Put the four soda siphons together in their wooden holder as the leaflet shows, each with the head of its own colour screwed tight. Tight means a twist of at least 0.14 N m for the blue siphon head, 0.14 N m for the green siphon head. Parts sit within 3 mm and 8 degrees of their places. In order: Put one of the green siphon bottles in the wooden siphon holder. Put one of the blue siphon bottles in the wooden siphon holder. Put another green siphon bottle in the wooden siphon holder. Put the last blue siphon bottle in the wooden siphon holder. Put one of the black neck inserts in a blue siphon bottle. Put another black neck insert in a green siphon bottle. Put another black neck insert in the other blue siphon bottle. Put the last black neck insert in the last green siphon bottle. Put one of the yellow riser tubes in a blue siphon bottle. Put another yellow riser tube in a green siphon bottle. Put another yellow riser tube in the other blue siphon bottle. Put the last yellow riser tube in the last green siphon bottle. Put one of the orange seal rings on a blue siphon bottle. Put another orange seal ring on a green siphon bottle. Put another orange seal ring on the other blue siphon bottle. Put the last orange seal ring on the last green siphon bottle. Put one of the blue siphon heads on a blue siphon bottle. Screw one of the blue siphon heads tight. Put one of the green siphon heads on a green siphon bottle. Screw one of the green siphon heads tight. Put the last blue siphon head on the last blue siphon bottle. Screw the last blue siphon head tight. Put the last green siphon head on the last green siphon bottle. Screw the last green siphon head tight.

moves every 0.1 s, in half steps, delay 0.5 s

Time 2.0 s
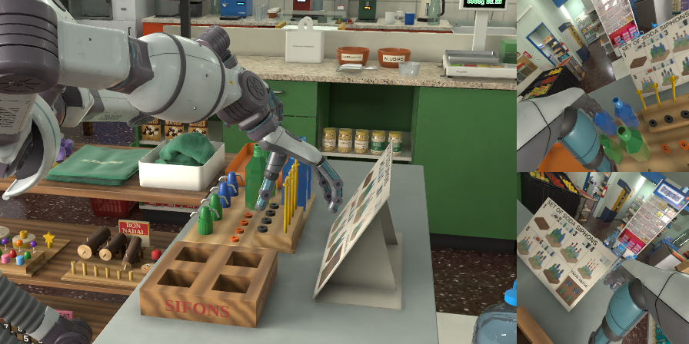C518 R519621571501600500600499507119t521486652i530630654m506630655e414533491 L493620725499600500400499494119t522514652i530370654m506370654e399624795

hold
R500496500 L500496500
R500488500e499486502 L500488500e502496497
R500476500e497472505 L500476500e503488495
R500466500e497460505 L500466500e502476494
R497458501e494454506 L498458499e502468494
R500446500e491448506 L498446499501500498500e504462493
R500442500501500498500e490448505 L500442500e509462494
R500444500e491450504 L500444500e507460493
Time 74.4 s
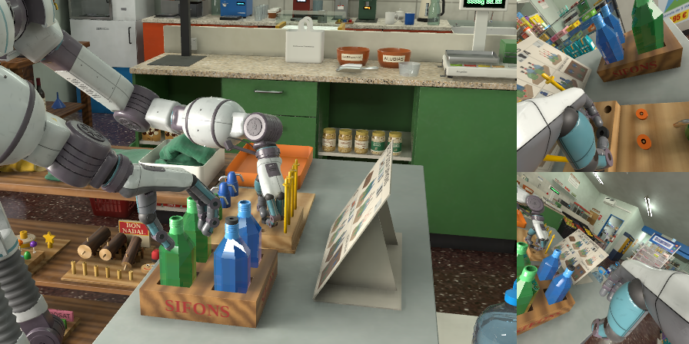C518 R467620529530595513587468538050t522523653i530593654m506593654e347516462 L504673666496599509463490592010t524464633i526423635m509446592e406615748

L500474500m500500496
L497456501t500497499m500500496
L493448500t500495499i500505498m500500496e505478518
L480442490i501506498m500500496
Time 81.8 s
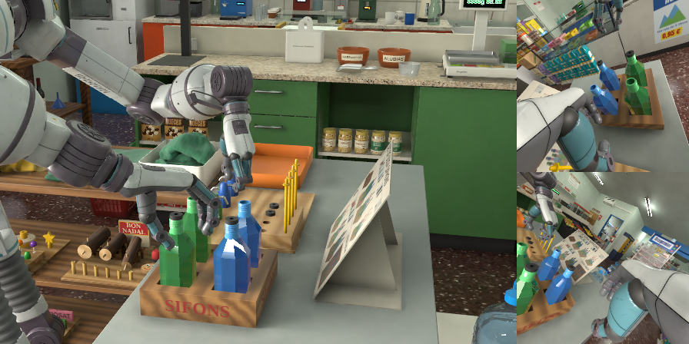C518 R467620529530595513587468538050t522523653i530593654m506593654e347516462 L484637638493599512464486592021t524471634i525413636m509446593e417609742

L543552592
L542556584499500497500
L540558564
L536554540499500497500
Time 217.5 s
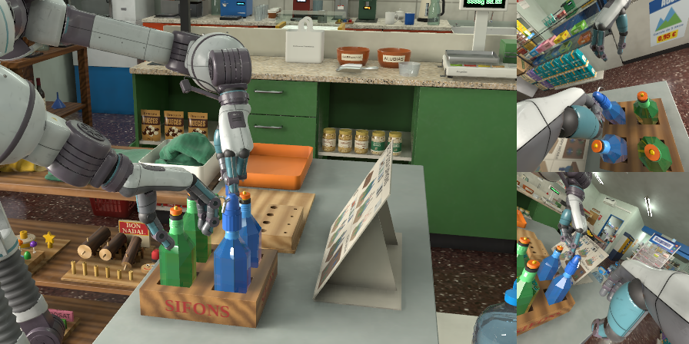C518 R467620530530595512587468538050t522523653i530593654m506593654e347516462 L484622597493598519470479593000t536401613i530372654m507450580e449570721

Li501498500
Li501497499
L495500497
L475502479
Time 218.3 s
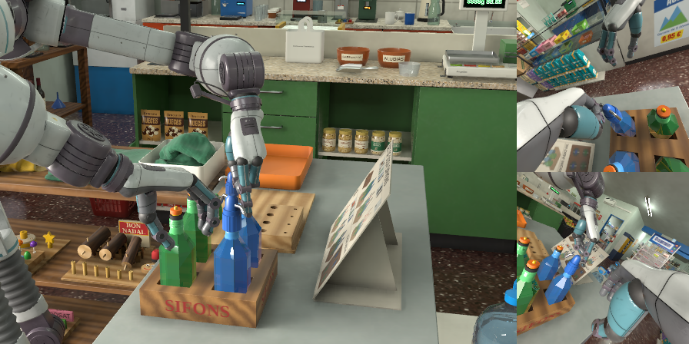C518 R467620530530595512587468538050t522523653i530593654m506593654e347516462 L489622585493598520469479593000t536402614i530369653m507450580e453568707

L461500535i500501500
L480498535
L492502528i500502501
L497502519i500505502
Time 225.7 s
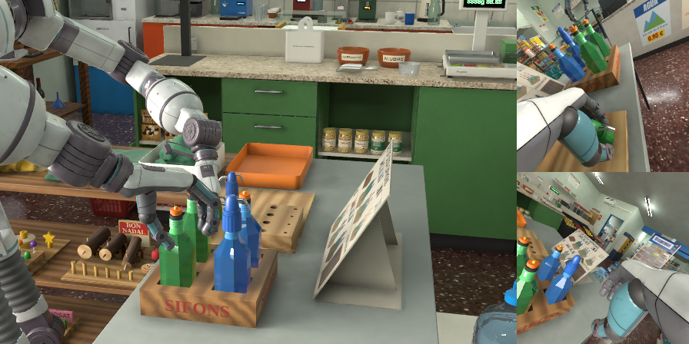C518 R467620529530595513587468538050t522523653i530593654m506593654e347516462 L461676669500600499471501596034t522471653i534416655m509415654e393586781

L499458497t503474493i498514496m499511496
L498432489i498515496
L499410480t503473492m500512496
L499400461t503471491i498516495m500513495
L495406445t504467490i498518495m500514495e535478489
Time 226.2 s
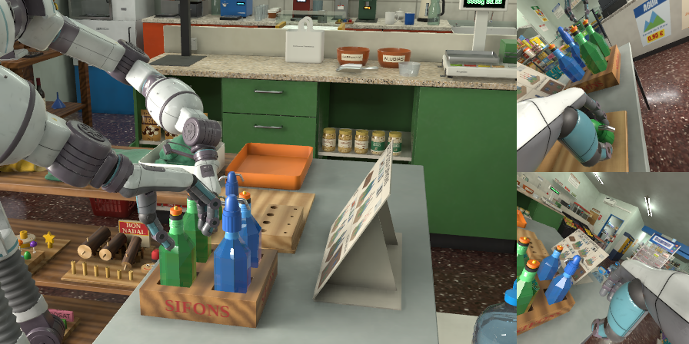C518 R467620529530595513587468538050t522523653i530593654m506593654e347516462 L462676669500600499471501596031t521468653i534418655m509417654e393586781

L496410429500498500500t504465488i497519494m499516494e547484478
L496416421
L495422416
L493424415
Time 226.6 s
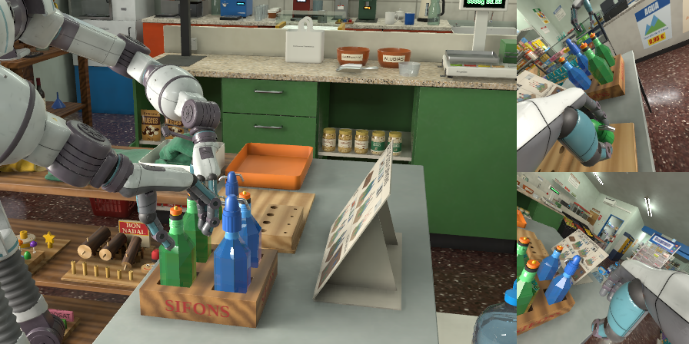C518 R467620529530595513587468538050t522523653i530593654m506593654e347516462 L461660666500600499471501596031t521468653i534418655m509417654e394581783

L492426412500498500500
L492430409
L494436406e574492433
L493436403499498502500e575488427
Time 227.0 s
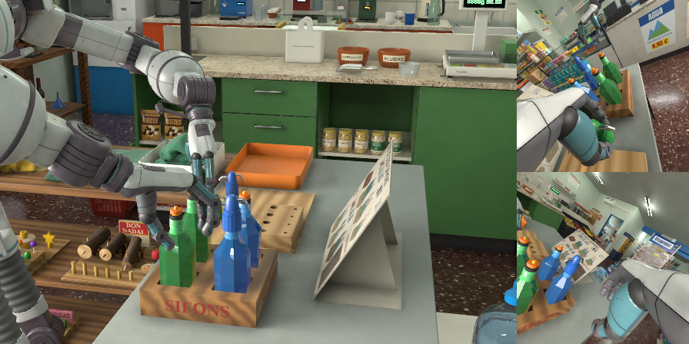C518 R467620529530595512587468538050t522523653i530593654m506593654e347516462 L460642651500600499470501595030t522468653i534418655m508417654e402578779

L494440401
L494448399
L493454396
L491458395498498499500
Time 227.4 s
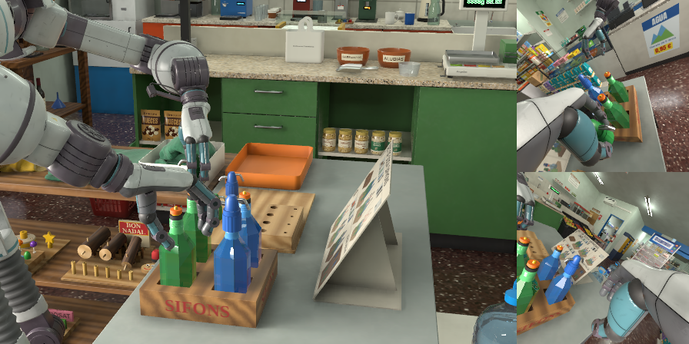C518 R467620529530595512587468538050t522523653i530593654m506593654e347516462 L459627633500600500469500595030t522468653i534418655m508417654e416578768

L491464392e560490398
L490474389
L491492395
L493512407498498499500
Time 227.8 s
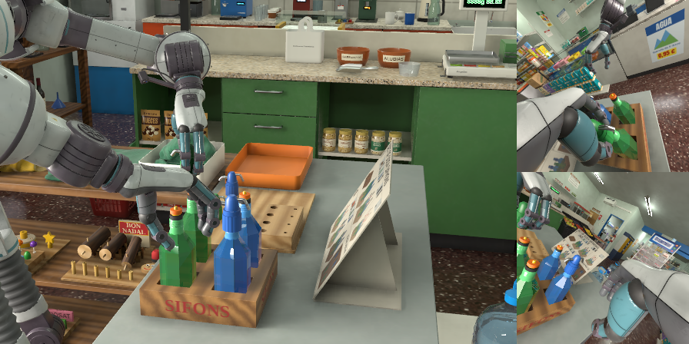C518 R467620529530595512587468538050t522523653i530593654m506593654e347516462 L457616612499600500468500595030t522468653i534418655m508417654e431576752

L495538437
L497556465
L499552487
L500536500
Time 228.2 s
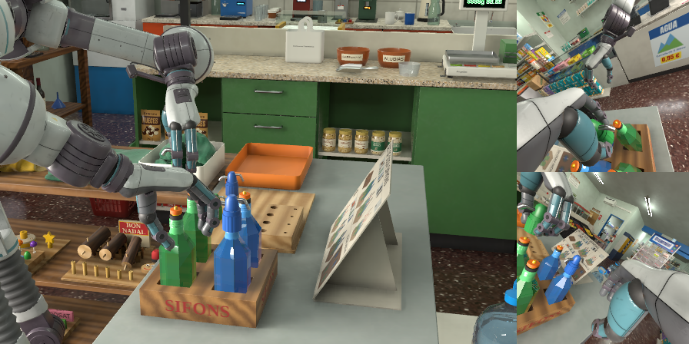C518 R467620529530595512587468538050t522523653i530593654m506593654e347516462 L456609590499600500468500595030t522468653i534418655m508417654e444575730

L501518503
hold
hold
hold
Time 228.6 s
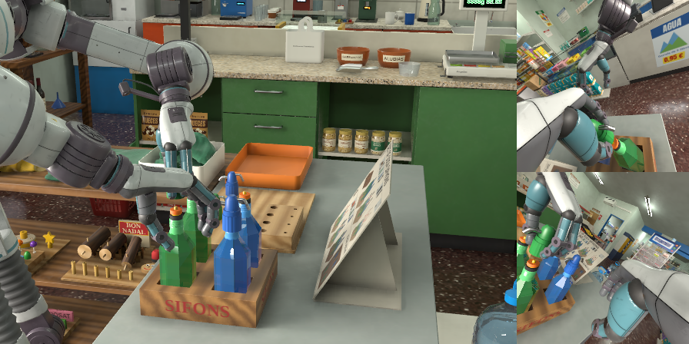C518 R467620529530595513587468538050t522523653i530593654m506593654e347516462 L455617577499600500467500594030t522468653i534418655m508417654e447580716

hold
L499502502499498502500
L498504503498496503500
L498508503
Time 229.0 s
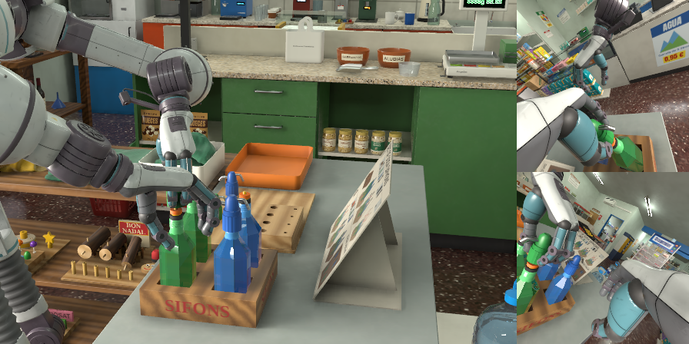C518 R467620529530595513587468538050t522523653i530593654m506593654e347516462 L455621577500600499467501594030t522468653i534418655m508417654e446583716

L499510502
L498512499e500498500
L498512499
L500510500
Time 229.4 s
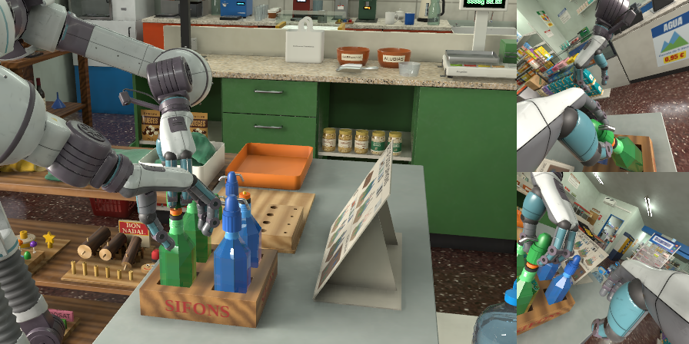C518 R467620529530595513587468538050t522523653i530593654m506593654e347516462 L455621577499600498466501594030t522468653i534418655m508417654e446583717

L500510500
L500510500
L500512500
L500512500
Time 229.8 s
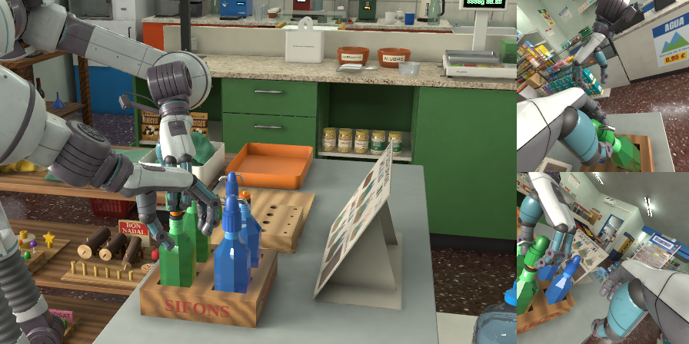C518 R467620529530595513587468538050t522523653i530593654m506593654e347516462 L454623578498600498465501594030t522468653i534418655m508417654e445584717

L500512500
L500510500
L500512500
L500510500
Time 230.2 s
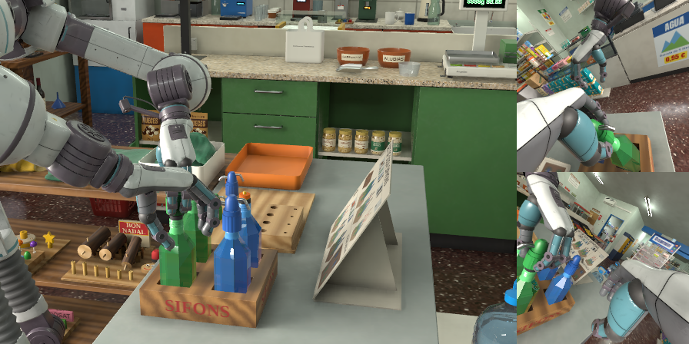C518 R467620529530595513587468538050t522523653i530593654m506593654e347516462 L454625578498600498465501594030t522468653i534418655m508417654e445585718

L500512500
L500510500
L500510500
L500500500
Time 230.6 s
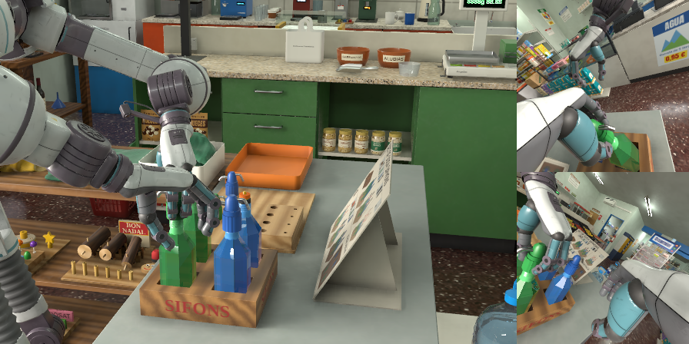C518 R467620529530595513587468538050t522523653i530593654m506593654e347516462 L454628578498600498465501594030t522468653i534418655m508417654e444587718

hold
L501500498
hold
hold
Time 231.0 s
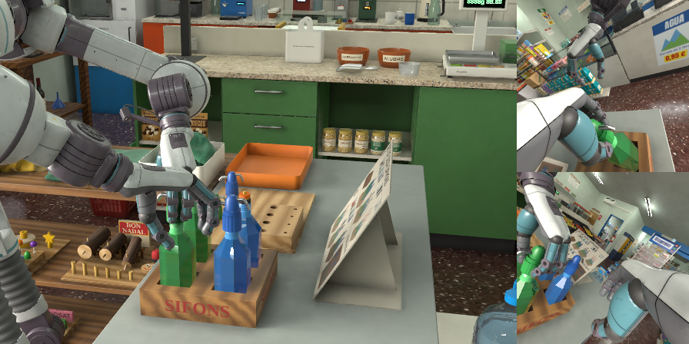C518 R467620529530595513587468538050t522523653i530593654m506593654e347516462 L454630578498600498465501594030t522468653i534418655m508417654e443588718

hold
L501500498500516500500
L501502498500532500500
L501502498500540500500
L500502500499540502500
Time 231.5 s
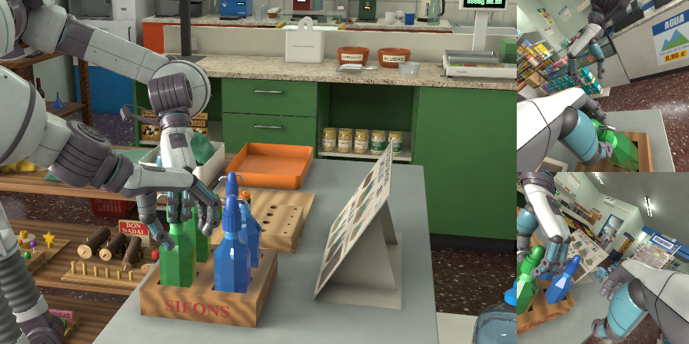C518 R467620529530595513587468538050t522523653i530593654m506593654e347516462 L454630578498600498465501594030t522468653i534418655m508417654e443588718

L500502500501540503500
L500502500502538501500
L500502500500524500500
hold
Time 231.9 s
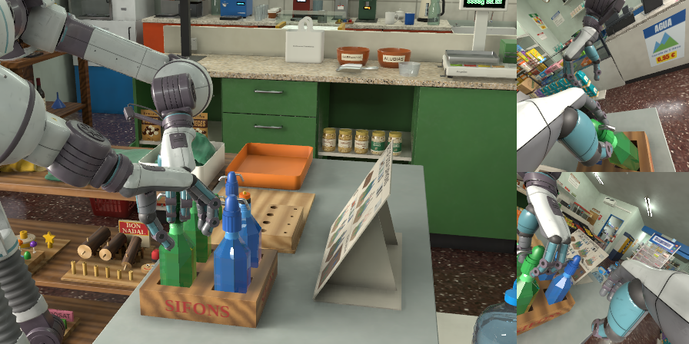C518 R467620529530595513587468538050t522523653i530593654m506593654e347516462 L454630578498600498476501597030t522468653i534418655m508417654e444586718

hold
hold
Lt502473492i498515496m500512496
Lt501491498i499505499m500504499
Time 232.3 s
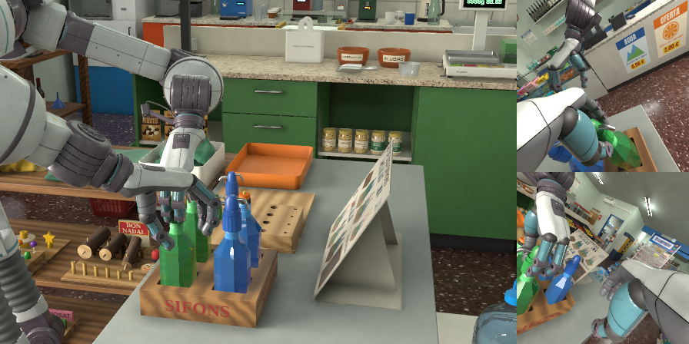C518 R467620529530595512587468538050t522523653i530593654m506593654e347516462 L454630578498600499504501600030t522468653i534418655m508417654e446582716

Lt500501500i500499500m500499500
hold
Li500499500m500499500
Lt500500499m500499500
Lt500502500i500497500m500497500
Lt500506500i500492500m500493500
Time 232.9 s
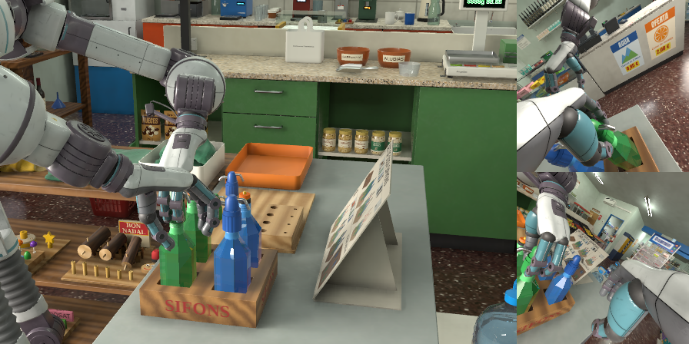C518 R467620529530595513587468538050t522523653i530593654m506593654e347516462 L454630578497600499508501600031t522469653i534418655m508417654e447582716

Lt500509500i500490499m500490500
Lt500507500m501493500
Lt500503500i500497500m501497500
hold
L500496500
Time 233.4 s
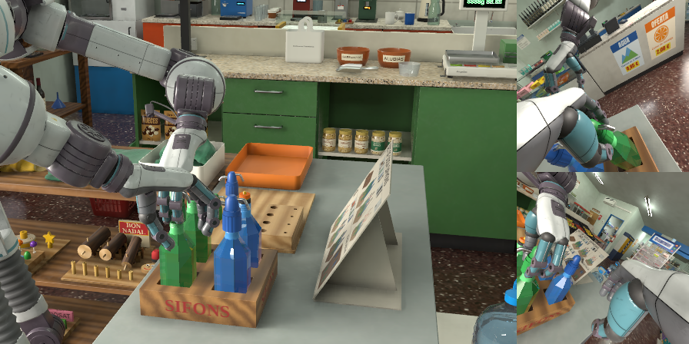C518 R467620529530595513587468538050t522523653i530593654m506593654e347516462 L454630578497600499508501600038t522472653i534414655m508413654e446582716

L500482500
L500462500
L500442500
L501432498
L499438497504494500500e517454492
